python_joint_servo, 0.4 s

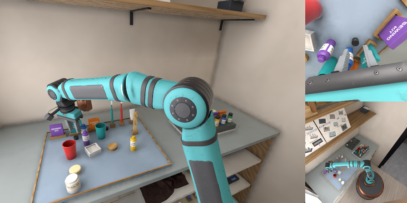R joints -38 16 87 -8 76 86, 678 449 70, 10 -10 -99, 71 70 0, 37. Camera -88 405 557, 81 -41 -42, -43 -90 5
arm.servo_j([-0.670, 0.285, 1.517, -0.145, 1.320, 1.495])
arm.gripper.move(0.037)

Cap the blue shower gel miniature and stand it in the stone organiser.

arm.servo_j([-0.672, 0.289, 1.552, -0.147, 1.283, 1.494])
